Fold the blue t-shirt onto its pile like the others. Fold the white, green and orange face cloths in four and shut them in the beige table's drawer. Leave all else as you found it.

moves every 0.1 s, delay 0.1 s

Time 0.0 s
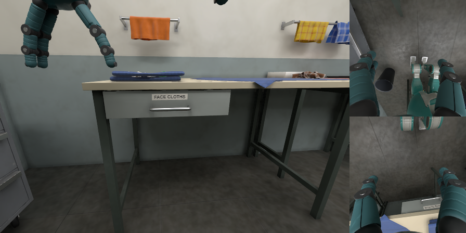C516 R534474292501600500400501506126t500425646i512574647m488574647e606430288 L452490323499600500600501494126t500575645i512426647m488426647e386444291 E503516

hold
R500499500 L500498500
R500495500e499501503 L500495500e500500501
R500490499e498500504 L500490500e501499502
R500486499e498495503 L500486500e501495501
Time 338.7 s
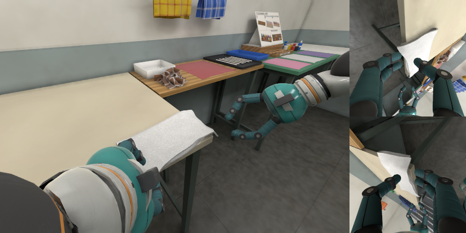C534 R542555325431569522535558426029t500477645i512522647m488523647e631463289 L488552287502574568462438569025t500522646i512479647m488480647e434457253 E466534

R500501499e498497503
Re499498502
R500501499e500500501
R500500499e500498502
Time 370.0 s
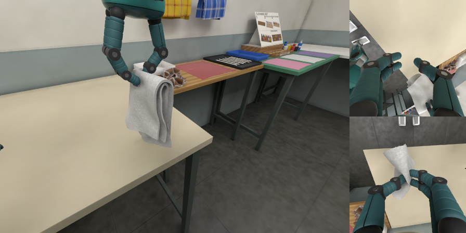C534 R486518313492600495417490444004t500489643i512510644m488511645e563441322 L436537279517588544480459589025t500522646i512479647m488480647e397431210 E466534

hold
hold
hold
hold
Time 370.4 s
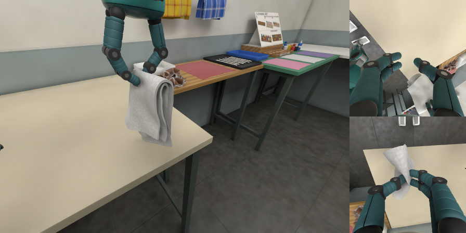C534 R486518313492600495418490444004t500489643i512510644m488511645e563441322 L436537279517588544480459589025t500522646i512479647m488480647e397431211 E466534

hold
B499502500
B497505500
B496508500
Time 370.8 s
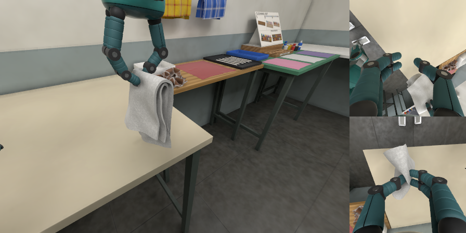C534 R486518313492600494418490444004t500489643i512510644m488511645e563441322 L436537279517588544480459589025t500522646i512479647m488480647e397431210 E466534

B494512500
B492515500
B491517500
B490519500
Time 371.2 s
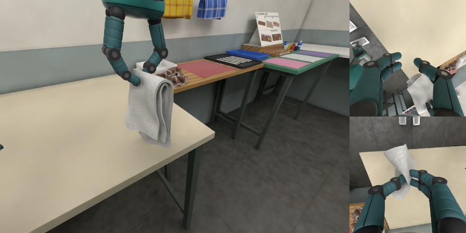C534 R486518313492600494418490444004t500489643i512510644m488511645e563441323 L436537279517588544480459589025t500522646i512479647m488480647e398431211 E466534

B488522500
B486525499
B485528499
B485530500
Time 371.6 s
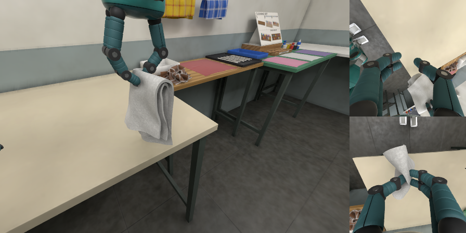C534 R486518313492600494418490444004t500489643i512510644m488511645e563441324 L436537279517588544480459589025t500522646i512479647m488480647e398431212 E466534

B484531500
B482533500
B481534500
B481536499
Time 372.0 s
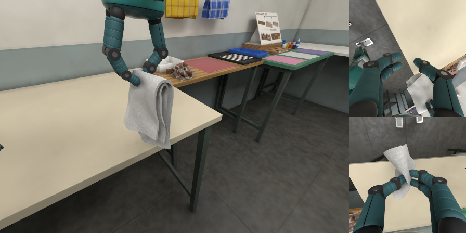C534 R486518313492600494418490444004t500489643i512510644m488511645e564441324 L436537279517588544480459589025t500522646i512479647m488480647e398431212 E466534

B481537499
B480538500
B479538500
B479538500
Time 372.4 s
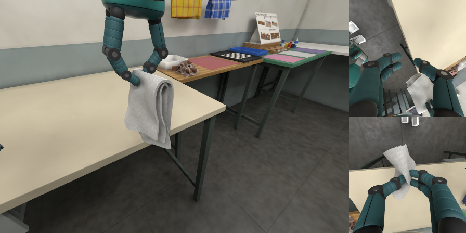C534 R486518313492600494417490444004t500489643i512510644m488511645e564441324 L436537279517588544480459589025t500522646i512479647m488480647e399431213 E466534

B480539499
B480539499
B480538500
B480537500
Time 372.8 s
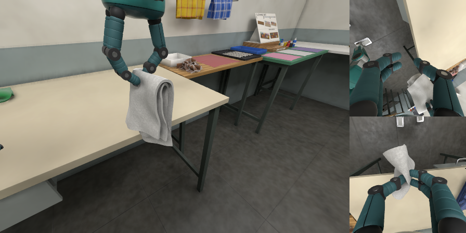C534 R486518313492600495418490444004t500489643i512510644m488511645e564441324 L436537279517588544480459589025t500522646i512479647m488480647e399431213 E466534

B480537500
B481536500
B482534499
B483532499
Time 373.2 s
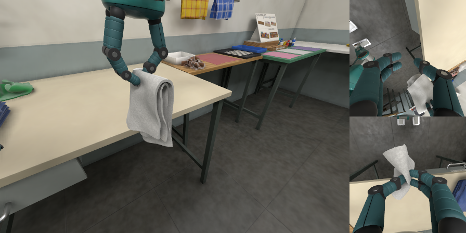C534 R486518313492600495418490444004t500489643i512510644m488511645e564441324 L436537279517588545480459589025t500522646i512479647m488480647e398431213 E466534

B483531500
B484529500
B486527500
B487524500
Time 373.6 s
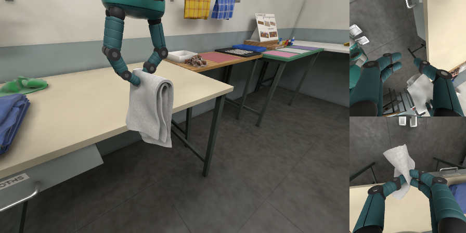C534 R486518313492600495418490444004t500489643i512510644m488511645e563441324 L436537279517588545480459589025t500522646i512479647m488480647e398431212 E466534

B489521500
B490519499
B491516499
B493513500
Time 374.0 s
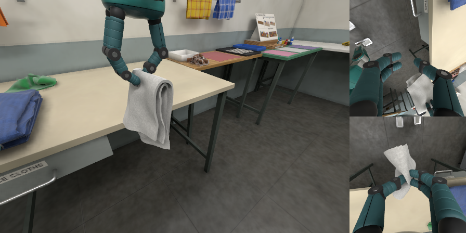C534 R486518313492600495418490444004t500489643i512510644m488511645e563441323 L436537279517588544480459589025t500522646i512479647m488480647e398431211 E466534

B495511500
B496508500
B497504500
hold
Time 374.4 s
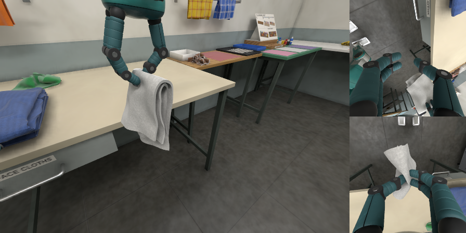C534 R486518313492600495417490444004t500489643i512510644m488511645e563441323 L436537279517588544480459589025t500522646i512479647m488480647e398431211 E466534

hold
hold
hold
hold
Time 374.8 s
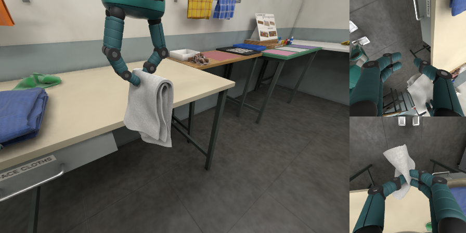C534 R486518313492600494418490444004t500489643i512510644m488511645e563441322 L436537279517588544480459589025t500522646i512479647m488480647e397431210 E466534

hold
hold
hold
hold
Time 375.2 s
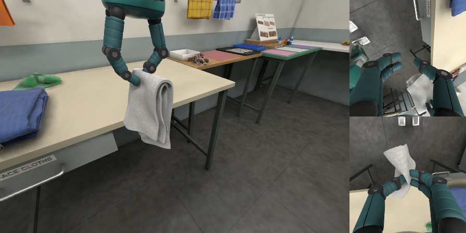C534 R486518313492600495418490444004t500489643i512510644m488511645e563441322 L436537279517588544480459589025t500522646i512479647m488480647e397431211 E466534

hold
hold
E505500
E525499
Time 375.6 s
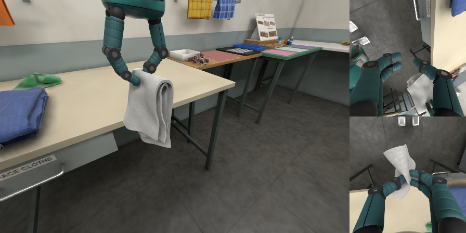C534 R486518313492600495417490444004t500489643i512510644m488511645e563441322 L436537279517588544480459589025t500522646i512479647m488480647e397431211 E466534

E556497
E590495
E616493
E629492
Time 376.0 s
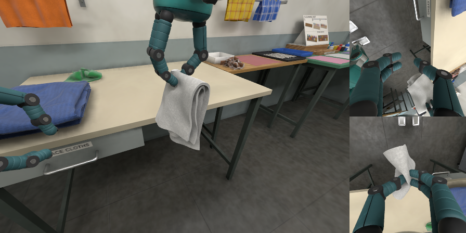C534 R509518314491600497406490468004t500489643i512510644m488511645e585441303 L452537294528588539504459591025t500522646i512479647m488480647e396431238 E481534

E627493
E610494
E580496
hold
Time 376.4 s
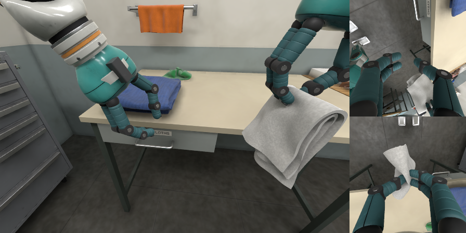C532 R551519298490600502402490520004t500489643i512510644m488511645e612442250 L492538310543588519550459576025t500522646i512479647m488480647e416432289 E511532

hold
hold
hold
hold
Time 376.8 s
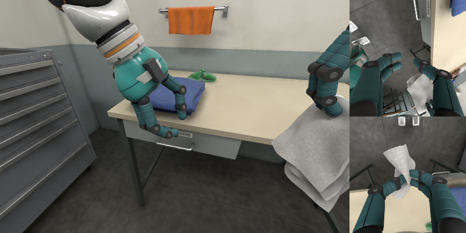C532 R559519293491600503405490530004t500489643i512510644m488511645e613442238 L501538310545588514557459571025t500522646i512479647m488480647e423432298 E517532

hold
hold
hold
hold
L501501499499500500500
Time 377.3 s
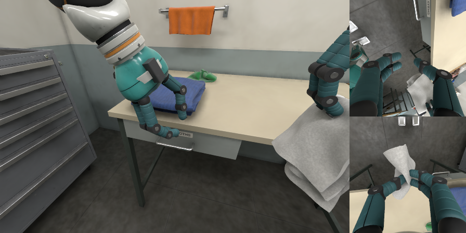C532 R559519292491600503405490530004t500489643i512510644m488511645e613442238 L501538310545588514557459571025t500522646i512479647m488480647e423432298 E517532

L502503496498500499500
L504506493496500497500e495511503
L506508490494500496500e494516505
L507509489492500495500e494518505
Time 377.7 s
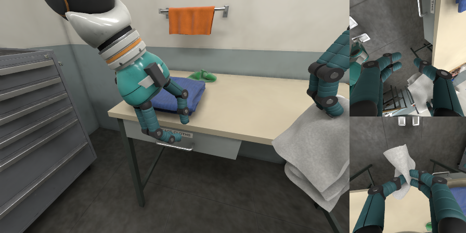C532 R559519292491600503405490530004t500489643i512510644m488511645e613442238 L503540308548587510556461573025t500522646i512479647m488480647e423434299 E517532

L509510487491500494500e492522505
L511509486490499492500e491525504
L512511485489498491500e490529504
L513510486488497490500e488533504
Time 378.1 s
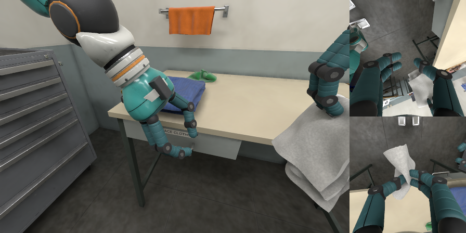C532 R559519292491600503405490530004t500489643i512510644m488511645e613442238 L507544302556583499552466578025t500522646i512479647m488480647e420444301 E517532

L512509488488495489500e486535502
L511508492489494487500e484536499
L511505496489492486500e482537496
L508506501490490486500e481538494
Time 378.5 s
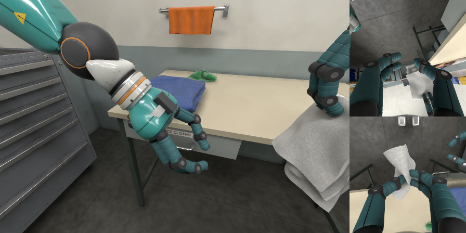C532 R559519293491600503405490530004t500489643i512510644m488511645e613442238 L513547297570570490540473588025t500522646i512479647m488480647e414458302 E517532

L505508506491488487500
L501508512492486488500
L496509517493485489500e477538484
L489512520494483490500e475537481
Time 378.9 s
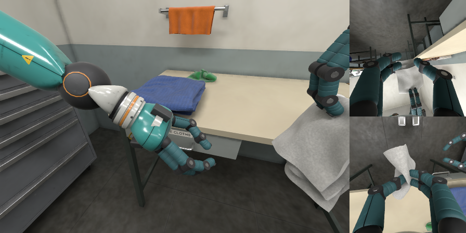C532 R559519292491600503405490530004t500489643i512510644m488511645e613442238 L515550301583555496518480596025t500522646i512479647m488480647e406474299 E517532

L483515522495482492500e477532480
L480517524496481494500e479528479
L475520524497481496500e480526478
L471521523498482498500e481522478
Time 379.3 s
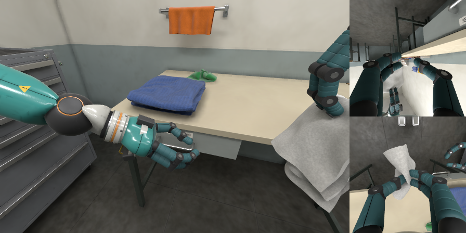C532 R559519292491600503405490530004t500489643i512510644m488511645e613442238 L507557311587546516489487598025t500522646i512479647m488480647e396489290 E517532

L468523520498483500500e482519479
L467522517498484501500e484516480
L468521514498485502500e486513481
L470519512498487502500e488510483
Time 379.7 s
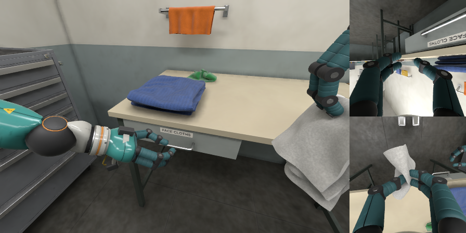C532 R559519292491600503405490530004t500489643i512510644m488511645e614442238 L493567320580547536464490593025t500522646i512479647m488480647e388497281 E517532

L473517508498490503500e490508485
L477514506498492503500
L483510504499494502500
L489507502499496501500
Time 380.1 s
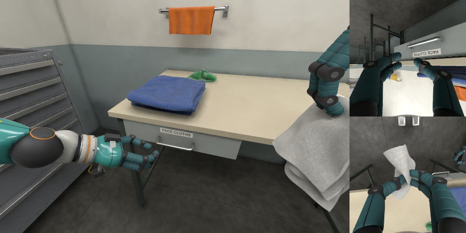C532 R559519292491600503405490530004t500489643i512510644m488511645e613442238 L481574324572552546452490587025t500522646i512479647m488480647e383500274 E517532

L495503501
L499501501500499500500
L500500500
hold
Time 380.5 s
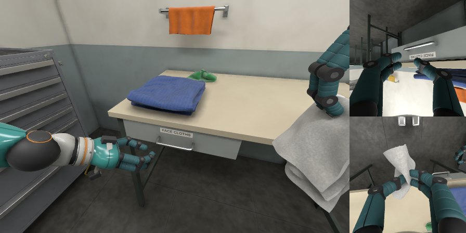C532 R559519292491600503405490530004t500489643i512510644m488511645e613442238 L479575324571552548449491586025t500522646i512479647m488480647e382501273 E517532

hold
L502502501502500502500t500501500m500499500
L504503502504500505500
L506504504507500507500
L508505505509501509500t500501500i500499500m500499500
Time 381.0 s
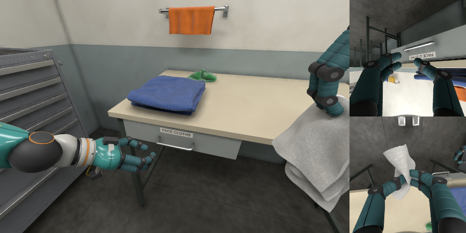C532 R559519292491600503405490530004t500489643i512510644m488511645e613442238 L480576325569553549450486585026t500522646i512479647m488479647e384500275 E517532

L508507505509501510500
L508506505509500510500
L508506505509500509500
L508506505509500509500
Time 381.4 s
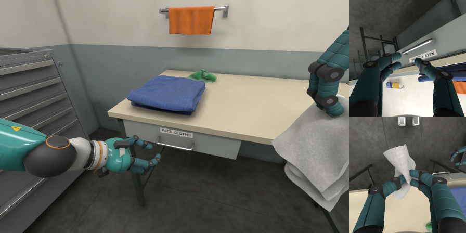C532 R559519292491600503405490530004t500489643i512510644m488511645e613442238 L483578327562555556454468583028t500523646i512478647m488478647e390500280 E517532

L508505505509500510500
L508505505509500510500t500501500i500499500m500499500
L507506505509500510500
L507506504509500509500
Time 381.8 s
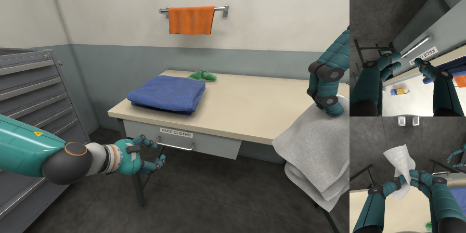C532 R559519292491600503405490530004t500489643i512510644m488511645e613442238 L487581329554555564460450577028t500523646i512478647m488478647e397502284 E517532

L507505504509500509500
L507505505509500510500m500499500
L507505505509500510500
L506505505509500509500
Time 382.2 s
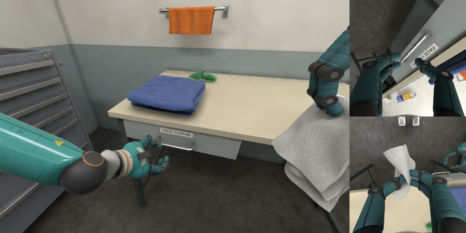C532 R559519292491600503405490530004t500489643i512510644m488511645e613442238 L490583332547553571469435569030t500524646i512477647m488477647e404506286 E517532

L506505504509501509500
L506505504509501510500t500501500i500499500
L506504504509500510500
L505504504509500509500
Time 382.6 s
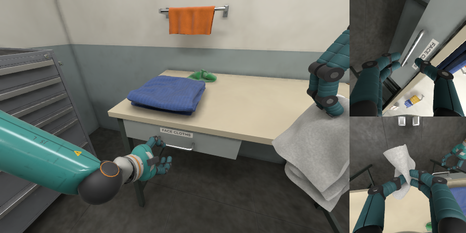C532 R559519292491600503405490530004t500489643i512510644m488511645e613442238 L492585334540548578480422559030t500524646i512477647m488477647e411510287 E517532

L504504505510500509500
L505504505510500509500t500501500i500499500m500499500
L504504504509500509500
L504504504509500510500
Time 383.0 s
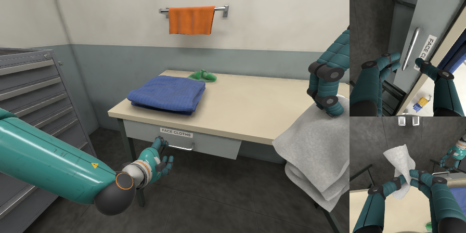C532 R559519292491600503405490530004t500489643i512510644m488511645e613442238 L494587336534541584492412547032t500525646i512476647m488476647e418514287 E517532

L503503505509500510500m500499500
L503503505509500509500
L503505508507500507500
L504506512504500505500
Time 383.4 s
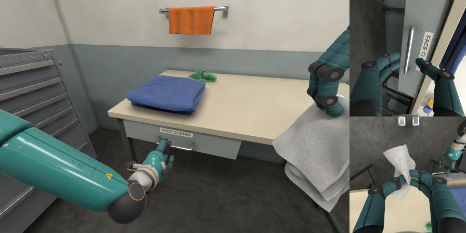C532 R559519292491600503405490530004t500489643i512510644m488511645e613442238 L496588339529534590505406534033t500526646i512475647m488475647e424517286 E517532

L505506517502500502500
L506507519
L505506517
L505504513e511499502
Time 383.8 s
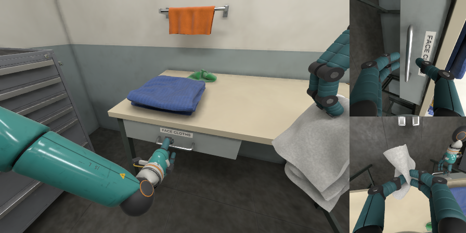C532 R559519292491600503405490530004t500489643i512510644m488511645e613442238 L498591345528531591509405530033t500526646i512475647m488475647e430519285 E517532

L503503509e509498502
L502502507
hold
hold
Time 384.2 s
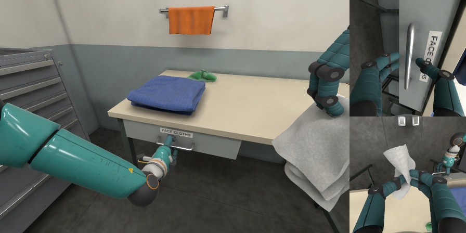C532 R559519292491600503405490530004t500489643i512510644m488511645e613442238 L499593350528531591509405530033t500526646i512475647m488475647e434519286 E517532

hold
hold
L500499500t500495500i500505500m500505500
Lt500494500i500506500m500506500
hold
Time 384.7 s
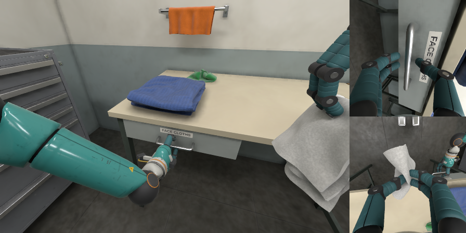C532 R559519292491600503405490530004t500489643i512510644m488511645e613442238 L499592350528532591509405530029t500524646i512477647m488477647e434519286 E517532

Lt500494500i500506500m500506500
Lt500494500i500506500m500506500
Lt500494500i500506500m500506500
Lt500494500i500506500m500506500
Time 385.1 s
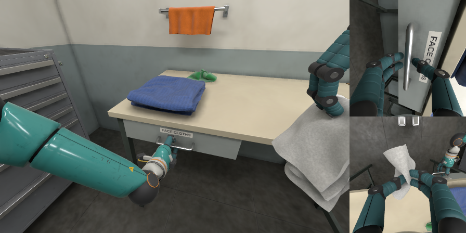C532 R559519292491600503405490530004t500489643i512510644m488511645e613442238 L499592350528532591509405530015t500516646i512484647m488484647e434519286 E517532

Lt500494500i500506500m500506500
Lt500494500i500506500m500506500
Lt500494500i500506500m500506500
Lt500495500i500506500m500506500
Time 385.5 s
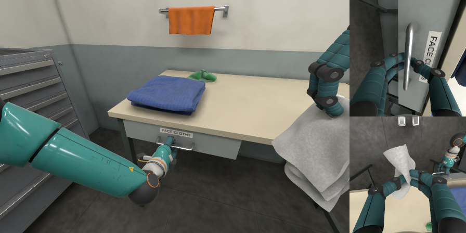C532 R559519292491600503405490530004t500489643i512510644m488511645e613442238 L499592350528531591509405530002t500509646i512491647m488491647e434519286 E517532

L499500497t500493497i500506498m500506498
L498500494t500484491i500513493m500513493
L498501492t500475484i500519489m500519489
L497501491t500474483i500520489m500520489
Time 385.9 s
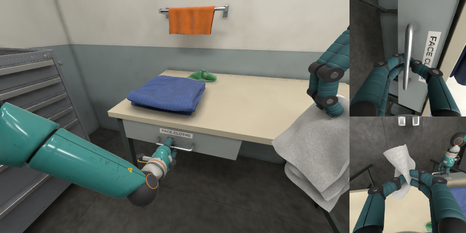C532 R559519292491600503405490530004t500489643i512510644m488511645e613442238 L499592349528531591509405530000t500505644i512497645m488497645e433519286 E517532

L498501493i500518490
hold
hold
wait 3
L498501495
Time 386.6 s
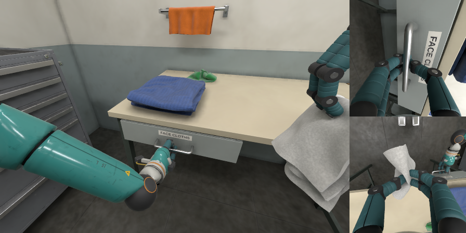C532 R559519292491600503405490530004t500489643i512510644m488511645e613442238 L498592347528531591509405530000t500502643i512499644m488499644e432519286 E517532

L497501490
L496501485
L494501482
L494501480
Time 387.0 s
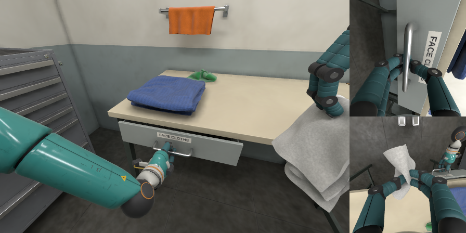C532 R559519292491600503405490530004t500489643i512510644m488511645e613442238 L497592343528531591509405530000t500502643i512499644m488499644e431519285 E517532

L494501480
L494501480
L493501480
L493501480
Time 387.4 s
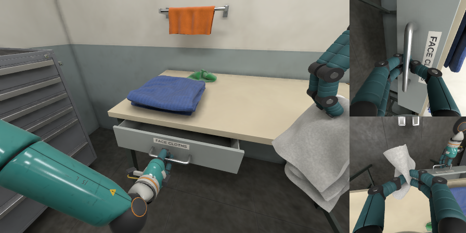C532 R559519292491600503405490530004t500489643i512510644m488511645e613442238 L495592335528531591509405530000t500502643i512499644m488499644e427520284 E517532

L493501480
L493501480
L493501480e495502497
L493501481
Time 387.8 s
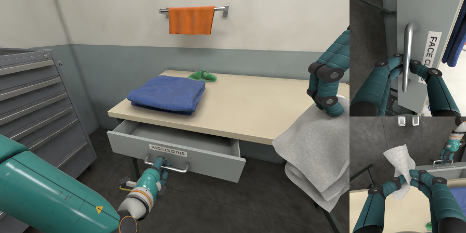C532 R559519292491600503405490530004t500489643i512510644m488511645e613442238 L492592327528531591509405530000t500502643i512499644m488499644e423521282 E517532

L493501481
L493502480
L493502480
L493501480
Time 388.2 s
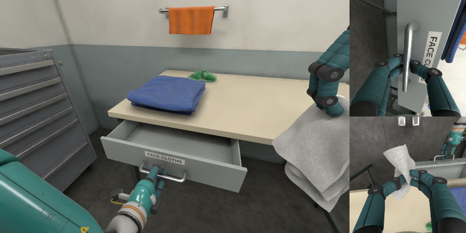C532 R559519292491600503405490530004t500489643i512510644m488511645e613442238 L490592319528531591509405530000t500502643i512499644m488499644e421523280 E517532

L493501480
L493502480
L493502480
L492502480
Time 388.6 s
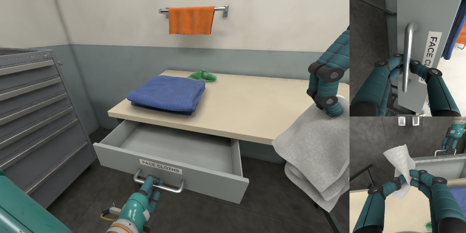C532 R559519292491600503405490530004t500489643i512510644m488511645e613442238 L487592311528531591509405530000t500502643i512499644m488499644e418524278 E517532

L493501481
L494501484
L495501487e499502498
L495502490
